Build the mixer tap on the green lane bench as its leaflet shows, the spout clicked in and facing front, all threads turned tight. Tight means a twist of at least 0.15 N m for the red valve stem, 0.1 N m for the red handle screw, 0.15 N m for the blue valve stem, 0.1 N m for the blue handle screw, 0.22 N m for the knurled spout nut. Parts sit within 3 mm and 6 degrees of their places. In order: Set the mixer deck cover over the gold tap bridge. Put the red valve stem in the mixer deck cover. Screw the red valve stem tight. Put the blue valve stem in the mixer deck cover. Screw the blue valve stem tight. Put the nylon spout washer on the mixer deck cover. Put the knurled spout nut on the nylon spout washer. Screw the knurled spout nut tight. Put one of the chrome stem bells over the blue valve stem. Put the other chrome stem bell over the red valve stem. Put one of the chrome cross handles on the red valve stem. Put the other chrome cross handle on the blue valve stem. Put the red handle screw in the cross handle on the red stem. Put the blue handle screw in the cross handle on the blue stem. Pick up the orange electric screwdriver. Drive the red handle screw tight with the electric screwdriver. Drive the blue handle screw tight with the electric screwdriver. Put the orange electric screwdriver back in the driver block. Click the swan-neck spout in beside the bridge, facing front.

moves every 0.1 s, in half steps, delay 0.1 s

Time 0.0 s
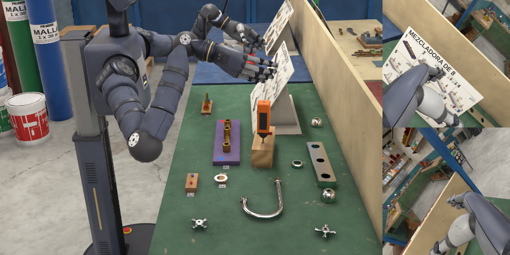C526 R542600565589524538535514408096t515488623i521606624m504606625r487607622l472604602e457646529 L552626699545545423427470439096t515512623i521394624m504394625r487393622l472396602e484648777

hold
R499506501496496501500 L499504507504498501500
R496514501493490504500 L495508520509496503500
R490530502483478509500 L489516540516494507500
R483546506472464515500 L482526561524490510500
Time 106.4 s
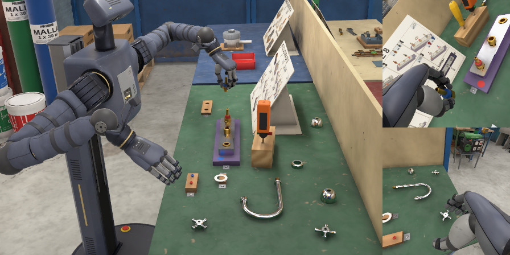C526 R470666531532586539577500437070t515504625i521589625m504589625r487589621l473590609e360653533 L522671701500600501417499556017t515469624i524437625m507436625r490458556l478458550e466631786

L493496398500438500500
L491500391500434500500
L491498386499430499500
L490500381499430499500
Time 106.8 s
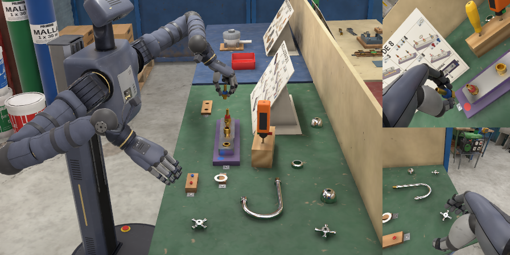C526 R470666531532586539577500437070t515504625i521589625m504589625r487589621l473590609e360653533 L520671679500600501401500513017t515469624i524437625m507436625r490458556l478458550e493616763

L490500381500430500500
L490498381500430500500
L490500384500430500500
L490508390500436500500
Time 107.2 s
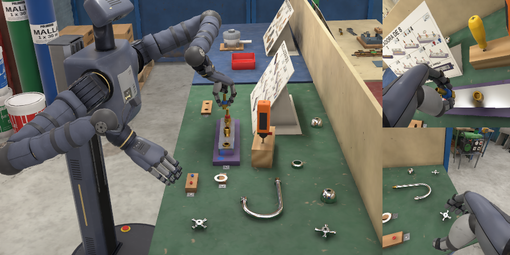C526 R470666531532586539577500437070t515504625i521589625m504589625r487589621l473590609e360653533 L518671654500600500408500462017t515469624i524437625m507436625r490458556l478458550e510610722

L493520398500442500500
L497538414499450499500
L503552428499460499500
L505558443499470499500
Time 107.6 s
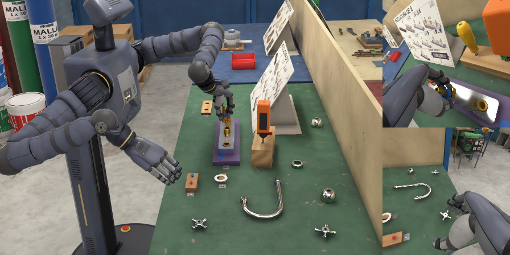C526 R470666531532586539577500437070t515504625i521589625m504589625r487589621l473590609e360653533 L516676632500600501433500426017t515469624i524438625m507436625r490458556l478458550e510615690

L505556458497476500500
L504542470497484500500e494544466
L503524483500490500500e497536483
L501510493
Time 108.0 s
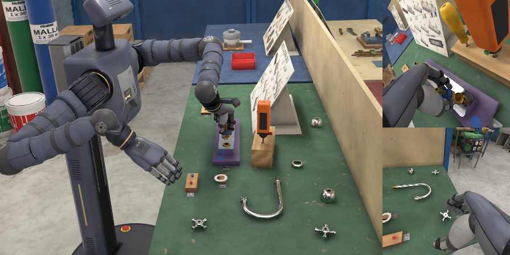C526 R470666531532586539577500437070t515504625i521589625m504589625r487589621l473590609e360653533 L517687622499600500448500414017t515469624i524438625m507436625r490458556l478458550e508625677

L501504499499500499500
L500500500
hold
hold
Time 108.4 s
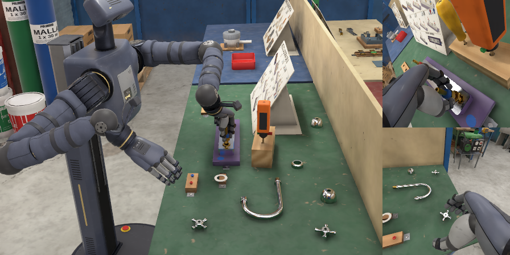C526 R470666531532586539577500437070t515504625i521589625m504589625r487589621l473590609e360653533 L517689621500600500450500414017t515469624i524438625m507436625r490458556l478458550e507628676

Lt499486496i498506498m499509496r500499500
hold
L501500501
L501502501500498500500
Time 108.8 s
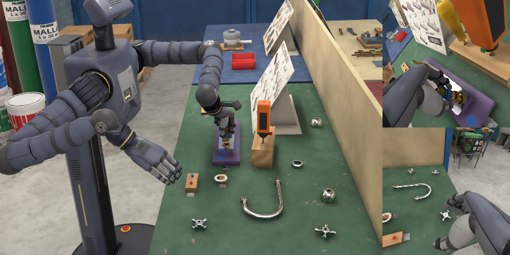C526 R470666531532586539577500437070t515504625i521589625m504589625r487589621l473590609e360653533 L518689621500600500450500414018t515469624i523438625m506436625r490457556l478458550e507627676

L501506501
L499508501
L499510501
L500510500
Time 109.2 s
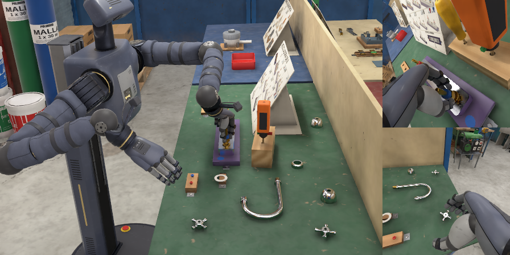C526 R470666531532586539577500437070t515504625i521589625m504589625r487589621l473590609e360653533 L518690621500600500450500413018t515469624i523438625m506436625r490457556l478458550e508628676

L500508500
L500506500
hold
L497500500
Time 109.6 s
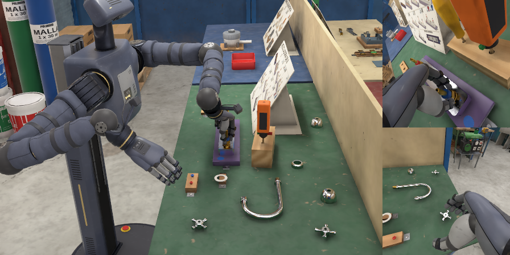C526 R470666531532586539577500437070t515504625i521589625m504589625r487589621l473590609e360653533 L518692621500600500450500413018t515470624i523438624m506437625r490457556l478458550e508629676

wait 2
L497500500501524501500t501476491i499510496m500513494l500500501
L497500500500550500500t503465484i498516494m499519491e512506528
L499500501500576500500
L499500501500594500500t502465483i497517493m499520490
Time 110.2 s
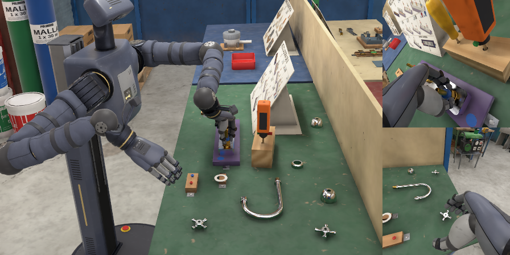C526 R470666531532586539577500437070t515504625i521589625m504589625r487589621l473590609e360653533 L518692621500600500436500423016t515468624i524438624m506437625r490457556l478458551e509630679

L497500503500602500500i497516494m501520490
L499500504500602500500m502520490e518474582
L499500504499604501500
L499500504499604501500e511482597
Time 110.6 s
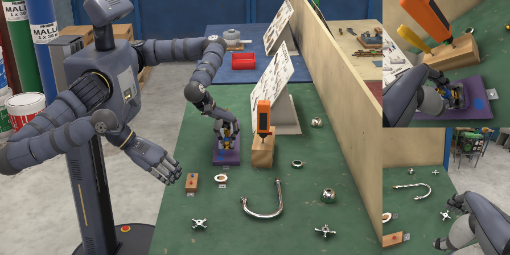C526 R470666531532586539577500437070t515504625i521589625m504589625r487589621l473590609e360653533 L517692620500600501401500484015t516468624i523439624m507437625r490457556l478458551e513626692

L499500504500604500500i498515494m496520491
L499500504500604500500e501496591
L499500504500600500500
L501500504497596500500e494496567
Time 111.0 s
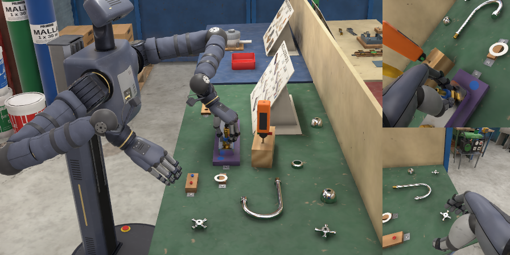C526 R470666531532586539577500437070t515504625i521589625m504589625r487589621l473590609e360653533 L517692621500600501417499556015t515468624i524440624m509436625r490457556l478458551e514623711

L501500504497586500500
L501500504499574501500
L503500503499568501500m497521489
L504500501497566500500
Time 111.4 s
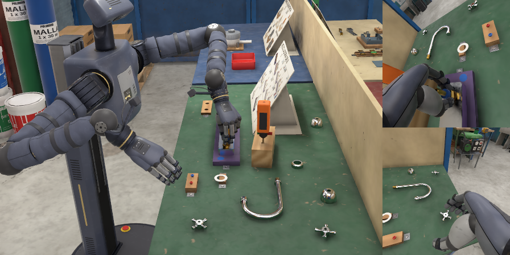C526 R470666531532586539577500437070t515504625i521589625m504589625r487589621l473590609e360654533 L517692621500600501467499594015t514468623i524440624m508436625r490457556l478458551e513622721

L504500501499566499500
L503500500500566500500
L503500500500572500500
L504500501499582501500t505464483i497513495m495521490
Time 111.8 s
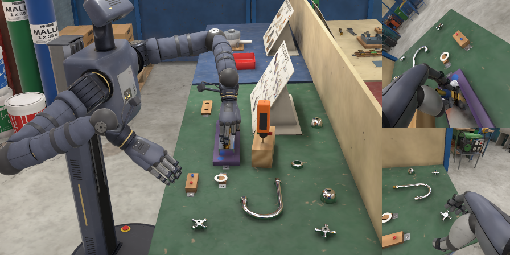C526 R470666531532586539577500437070t515504625i521589625m504589625r487589621l473590609e360654533 L517692621501600501515499599015t514468624i524441624m510436625r490457556l478458551e514629722

L504500501499592501500
L504500499500600500500
L504500496500602500500e499516404
L503500497500604500500
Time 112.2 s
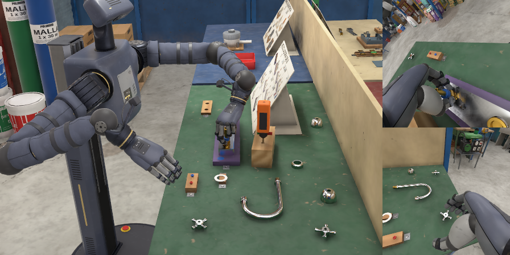C526 R470666531532586539577500437070t515504625i521589625m504589625r487589621l473590609e360654533 L517692622500600500572500569013t518467624i523440624m503438625r490457556l478458551e515640711

L503500497500604500500t498466483i498515494
L503500497500604500500e479490393
L501500496500604500500
L500502494501604499500t496467483m502520489
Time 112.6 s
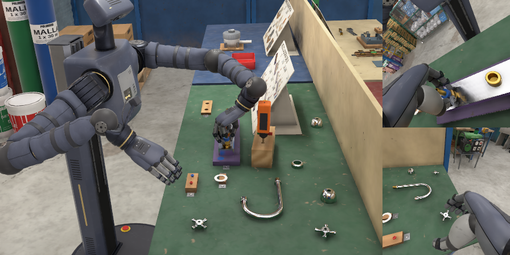C526 R470666531532586539577500437070t515504625i521589625m504589625r487589621l473590609e360653533 L518692622500600499600500501013t519467624i523439624m503438625r490457556l478458551e512640689

L500502494503604500500e469478423
Re500498500 L499500496503604500500e471456435
L499500496501588499500t497478492i498509497m500513494e477456452
L497500497500548500500t500496499i499501500m499503499
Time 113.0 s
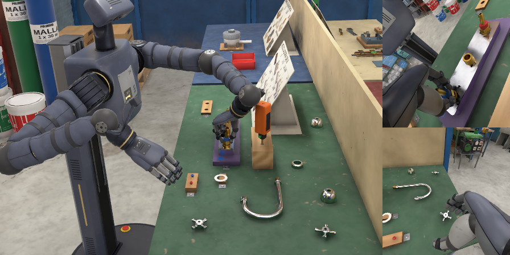C526 R470666531532586539577500437070t515504625i521589625m504589625r487589621l473590609e360653533 L518692621500600499573500432014t518467624i524440624m506437625r490457556l478458551e506635673

Lt501501500i500499500m498500500
L497500497500500500500t501502500i500497500m499498500
Lt500503500i500497500m499497500
L499500499500496500500t499507500i500494500m500494500r500501501l500501501
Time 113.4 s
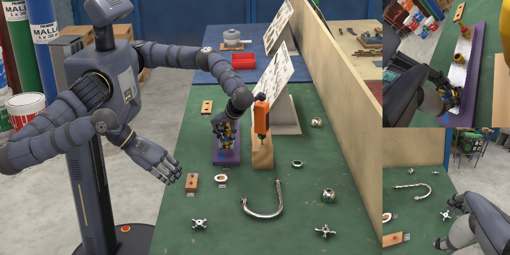C526 R470666531532586539577500437070t515504625i521589625m504589625r487589621l473590609e360654533 L518692621500600500557500418018t519470624i524438625m504436625r490457556l478458551e505632670

L500500500500494500500t497511500i500488500m501492500r500500503l500500503
Lt497508500i500488500r500502506l501502505
L501500501500482500500t497504500i500495500m502496500r500501503l501501503
L500500503500442500500r500503504l501502504
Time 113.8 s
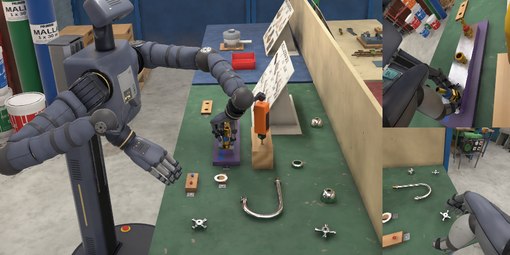C526 R470666531532586539577500437070t515504625i521589625m504589625r487589621l473590609e360654533 L518692621500600500560500420037t517479624i524426625m505428625r490458559l478459554e505632670

L500500503500410500500r500501505
L501500504500398500500
L500500503500394500500r500500502l500500502
L501504504499394501500r500500501e531506600
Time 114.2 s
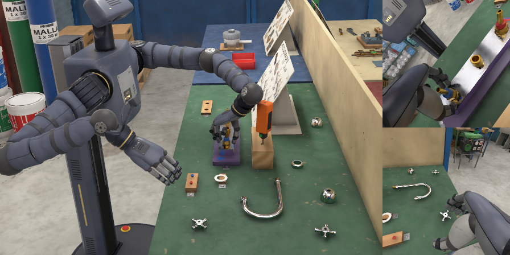C526 R469666531532586539577500437070t515504625i521589625m504589625r487589621l473590609e360654533 L517692621501600500593499464039t515480624i524426625m506427625r490460565l479461558e509636679

L501502504499394501500
L500498503499394501500e520496609
L497498500499396501500
L497498500499396499500e503474600
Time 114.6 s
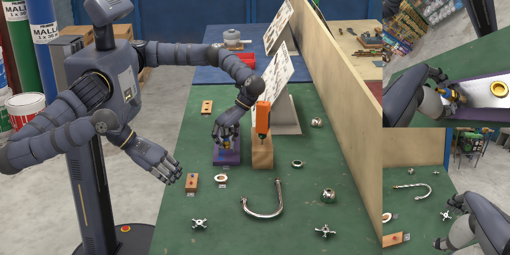C526 R470666531532586539577500437070t515504625i521589625m504589625r487589621l473590609e360653533 L518693621500600500591500540039t515480624i524426625m506427625r490460566l478461559e514636700

L497500500499398499500
L497498500497406500500e492446568
L497498500497414500500
L497498500497428500500
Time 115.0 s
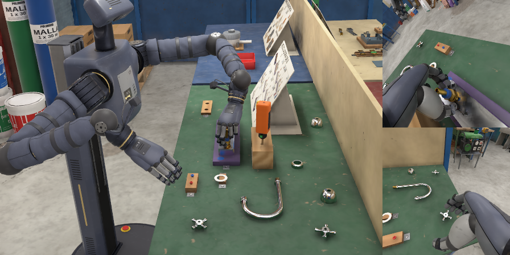C526 R470666531532586539577500437070t515504625i521589625m504589625r487589621l473590609e360653533 L517692621500600501540499592039t515480624i524426625m506427625r490460566l478461559e515629718

L499500499500440500500
L499500499500446500500e483418478
L499500499500448500500e481422471
L499500501500448500500e488460483
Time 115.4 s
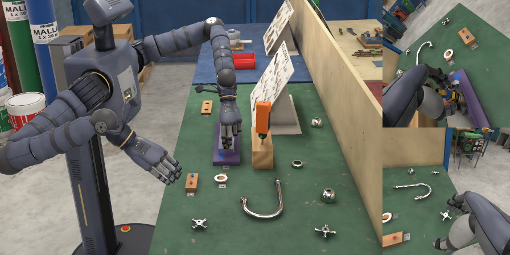C526 R470666531532586539577500437070t515504625i521589625m504589625r487589621l473590609e360653533 L517692621501600500493500600039t515480624i524426625m506427625r490460566l478461559e512613718

L499500501500446500500e501504499
L500500500500446500500e511538506
L501500499500442500500e517556503
L501500499500426500500e515552481
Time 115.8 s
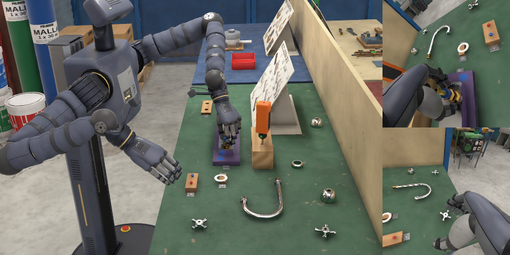C526 R470666531532586539577500437070t515504625i521589625m504589625r487589621l473590609e360653533 L517692621500600501456499590039t515480624i524426625m506427625r490460566l478461559e511611716

L501498499500406500500
L500498497500396500500
L500500497501394499500e497506405
L501502499501396499500
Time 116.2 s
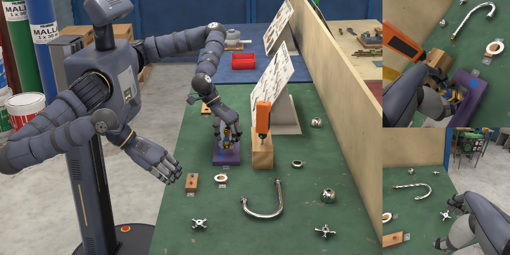C526 R470666531532586539577500437070t515504625i521589625m504589625r487589621l473590609e360653533 L517692621499600500411500546039t515480624i524426625m506427625r490460566l478461559e513619708

L501500499501400499500e487510407
L499500501503434500500
L497500500501474501500
hold
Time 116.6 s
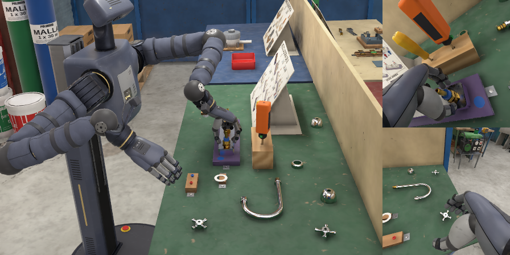C526 R470666531532586539577500437070t515504625i521589625m504589625r487589621l473590609e360653533 L518692620500600500402500481039t515480624i524426625m506427625r490460566l478461559e512621691

hold
L500502500500490500500t500497500i500502500m500503500
L500502500500478500500t500496500i500503500m500504500
L500500500503474500500t500496500m500504500
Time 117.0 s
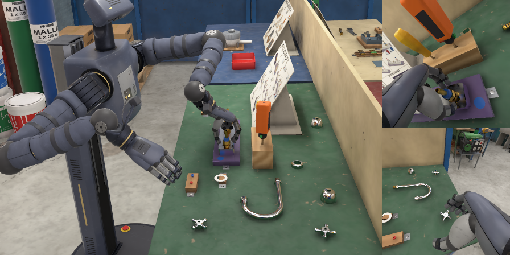C526 R470666531532586539577500437070t515504625i521589625m504589625r487589621l473590609e360653533 L517692621500600500403500476038t515480624i524427625m506427625r490460566l478461559e511621690

L500500500501474501500i500503501
L500500500500474500500t500497500i500500501m500502500
L499500501500476500500t500488497i499505499m500506498r500500498l501499498
L499500501500486500500t500497500i500506500m500505500r499500500l501500500e496498487
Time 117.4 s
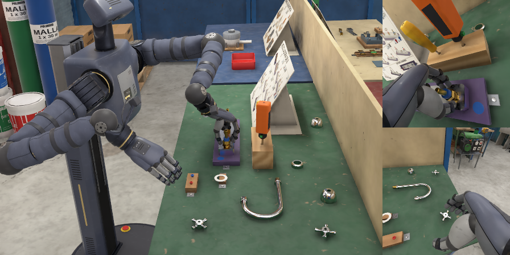C526 R470666531532586539577500437070t515504625i521589625m504589625r487589621l473590609e360653533 L518692621500600500409500458030t515476624i524430626m506431625r490460566l478461559e510623686

Lt500498501i500505500r500500501l500500501
Lt500505502i500503501m500498501r500500501
L500500500t500501501i500501500m500501500
L500500500500502500500t501486496i499508498m500508497r500500498l500500499
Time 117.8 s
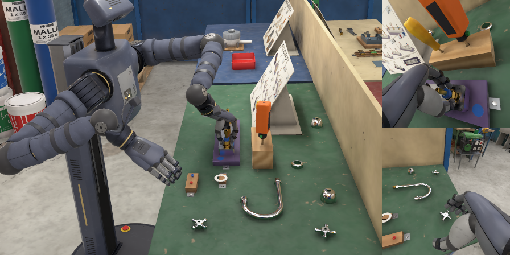C526 R470666531532586539577500437070t515504625i521589625m504589625r487589621l473590609e360653533 L517692621500600500412500452024t515473625i524434626m506433626r490460566l478461560e510623684

L500500500500506500500t503470488i498515494m499516493r500500497l501500497
L499500499500524500500t503468486i498517494m499517493r500500497
L499500501500548500500t502476491i498513496m499513495r500500497l501499497
L500498503500576500500t502476491i498512496m500515494r500500497
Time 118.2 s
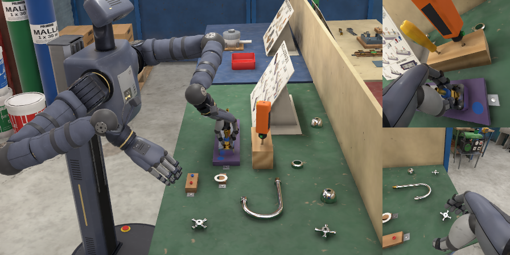C526 R470666531532586539577500437070t515504625i521589625m504589625r487589621l473590609e360653533 L517693620500600501407500464015t516468623i524439624m506436625r490460563l479461557e510622686

L500498503500596500500r500500497l501500498e512478579
L500500503499606501500t501472488i498513495m500516493r500500497l500500498
L500500503499608501500t501468485i497515494m499517492l500500498e507490599
L500500503499608499500t501465483i497516494m499518492r500499497l500500498
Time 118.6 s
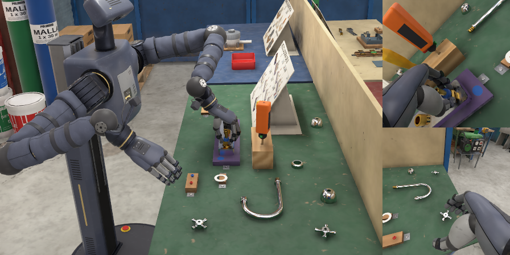C526 R470666531532586539577500437070t515504625i521589625m504589625r487589621l473590609e360653533 L517693621499600501406499533015t518468624i524439624m507437625r490460560l479460554e513619701

L500500503499604499500m499519491l500499498e498498582
L501500501499590501500e494484555
L501500501499576501500t500466483i497517493r499499499l500499499
L501500501499568501500
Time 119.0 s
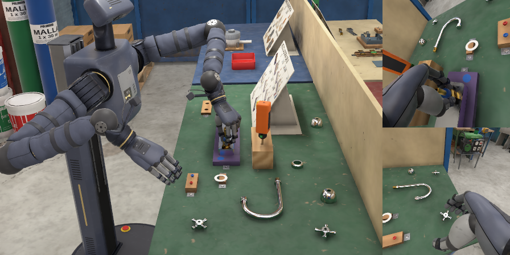C526 R470666531532586539577500437070t515504625i521589625m504589625r487589621l473590609e360653533 L517693621500600501450499587015t518468623i524439625m507437625r490459557l479459552e513617717

L501500501499562501500
L503498500500560500500i496516494r500499499l500499499
L503498500500560500500e509556511
L501498499500562500500e510588513
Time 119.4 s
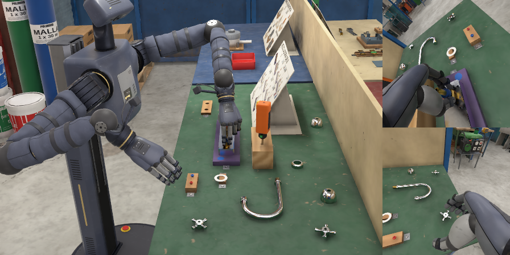C526 R470666531532586539577500437070t515504625i521589625m504589625r487589621l473590609e360653533 L517693621501600501494499600015t518468624i524439625m507437625r490458556l478458551e513618720

Re500502500 L503498500499572501500e508612497
L503498500499582501500e505604472
L503500500500592500500
L504500499500602500500
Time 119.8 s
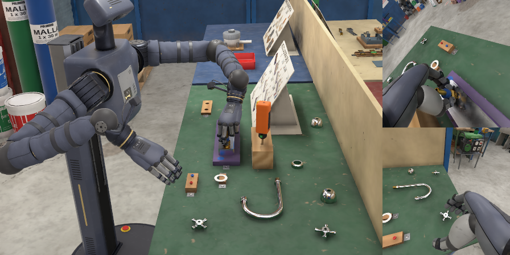C526 R470666531532586539577500437070t515504625i521589625m504589625r487589621l473590609e360653533 L517693621500600500547500588015t518468623i523439625m507437625r490458556l478458551e514639719

L503500497500608500500
L503500497500608500500t499466483r500499500e493496393
L503500497501608499500e487480384
L501500496501610499500
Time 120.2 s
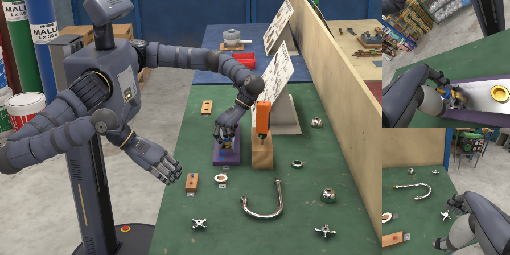C526 R470666531532586539577500437070t515504625i521589625m504589625r487589621l473590609e360653533 L518693622499600499596501529015t518468623i523439625m507437625r490457556l478458551e514643700

L501498496501610499500e470478393
L500500497501610499500
L501500496504610499500e468468418
L500500494504608499500t499467485i498515494m498518491e471450435
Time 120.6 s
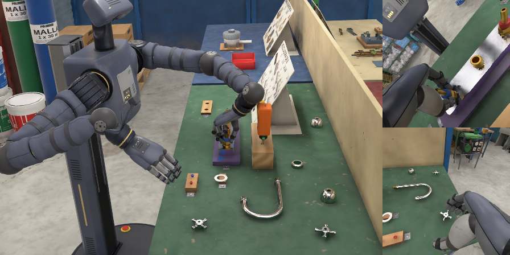C526 R469666531532586539577499437070t515504625i521589625m504589625r487589621l473590609e360654533 L518693621500600498587499451015t517468624i523439625m507437625r490457556l478458551e509639679

Re503500500 L499498496503580497500t498483494i499507497m499509496
L497498497501536499500t500501500i500501500m500501500e488476480
Lt500502500i500499500m501499500
L500500497501498499500t499503500i499497500m501497500
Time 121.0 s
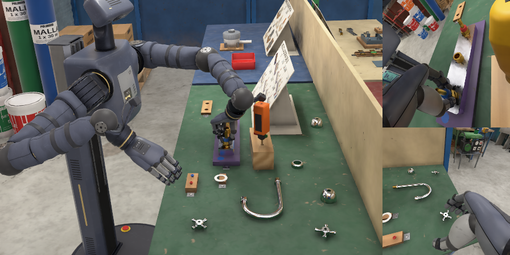C526 R470666531532586539577500437070t515504625i521589625m504589625r487589621l473590609e360654533 L518693621499600500557500418018t518469624i524438625m507436625r490457556l478458551e505632670

L499500499501496499500t499503500i499497500m501496500
Lt499509500i499492500m500492500r500501502l500501502
L500500500500496500500t498509501i500490500m499492500r500503504l501502503
L500500500500496500500i501491500m499495500r500502506l501502506
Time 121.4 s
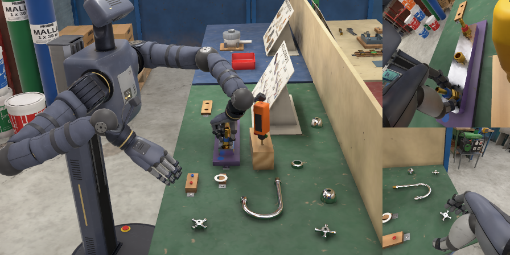C526 R470666531532586539577500437070t515504625i521589625m504589625r487589621l473590609e360654533 L518693621500600500559500419030t517475624i523431625m507429625r490458557l478459552e504632670

L501498501500470500500i501497500r500500504l500501503e507516513
L500498503500430500500i501501500r500500503
L501502504500404500500i500502500r500500502l500500502
L501502504500396500500r500500502e531512572
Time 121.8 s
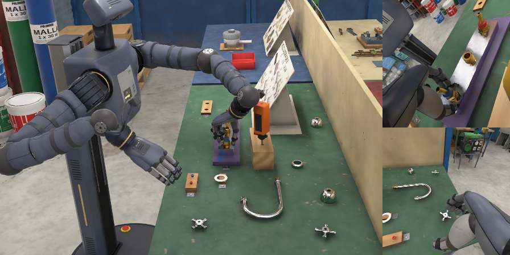C526 R470666531532586539577500437070t515504625i521589625m504589625r487589621l473590609e360653533 L518693621500600500583500444039t515480625i524426625m506426625r490459562l478460556e506635673

L501502504500394500500r500500502
L503502503500394500500r500500502l500500502
L503500503499396501500e524498610
L500498503499396501500
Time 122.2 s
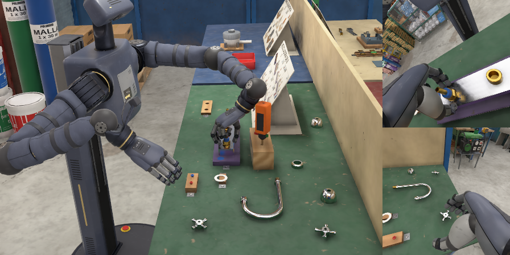C526 R470666531532586539577500437070t515504625i521589625m504589625r487589621l473590609e360653533 L518693621501600500598499518039t515480625i524427625m506426625r490459565l478460559e513637690

L496498501499396499500l501501501
L497498500499394499500e501472602
L499498501497400500500
L499498501497410500500e492444560
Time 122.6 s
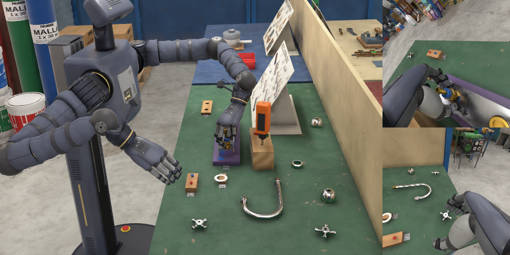C526 R470666531532586539577500437070t515504625i521589625m504589625r487589621l473590609e360654533 L518693621501600501557499582039t515480625i524427625m506426625r490459566l479461560e515634712

L497502500497418500500
L499500499499432499500
L497500497500444500500e486422492
L497500500500448500500
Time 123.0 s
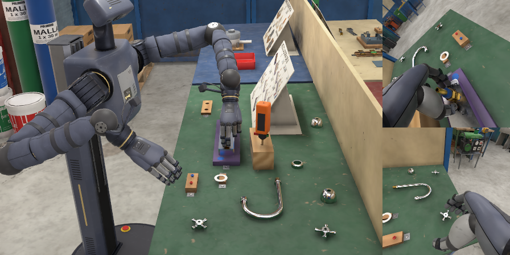C526 R470666531532586539577500437070t515504625i521589625m504589625r487589621l473590609e360654533 L518693621501600500505500600039t515480625i524427625m506426625r490459566l479461560e513621720

L499500501500448500500e484436476
L497498500500446500500e494478489
L499500501500444500500e506520503
L500500500500442500500e514550505
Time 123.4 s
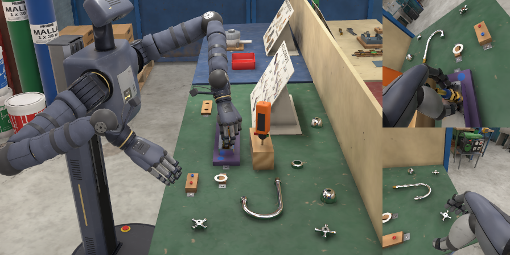C526 R470666531532586539577500437070t515504625i521589625m504589625r487589621l473590609e360654533 L517693621500600501467500594039t515480625i524427625m506426625r490459566l479461560e511609716

L503500500500436500500e515558496
L501500499500418500500
L500500497500402500500
L499498496499396499500
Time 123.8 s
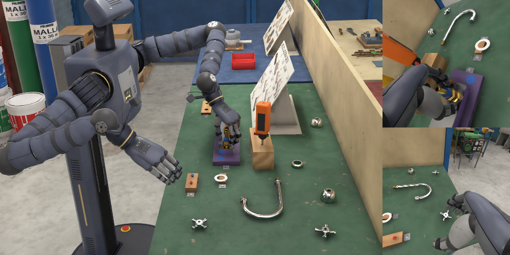C526 R470666531532586539577500437070t515504625i521589625m504589625r487589621l473590609e360654533 L517693621500600500423499564039t515480625i524427625m506426625r490459566l479461560e513618714

L500500497501394499500
L501500499503394500500e492512403
L500500500503410500500
L497500500501450499500
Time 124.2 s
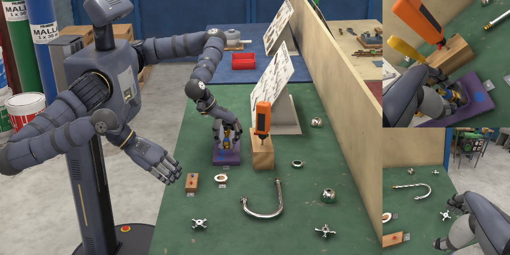C526 R470666531532586539577500437070t515504625i521589625m504589625r487589621l473590609e360654533 L518692621500600500400500493039t515480625i524427625m506426625r490459566l479461560e513621696

hold
hold
hold
L500500500501490501500t500498500i500502500m500502500
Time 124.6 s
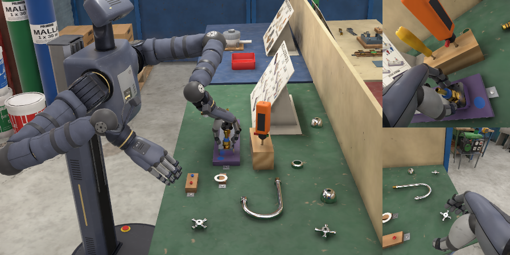C526 R470666531532586539577500437070t515504625i521589625m504589625r487589621l473590609e360654533 L517693621501600500402501479039t515480625i524427625m506426625r490459566l479461560e512623691

L501500499501480501500t500489498i500505499m500505499l500499499e497502486
L499500499500478500500t500496500i500503500m500503500
L500500500500478500500t500493498i500503499m500503499l500500499
Lt501483495i499509498m499509497r500500498l500500498
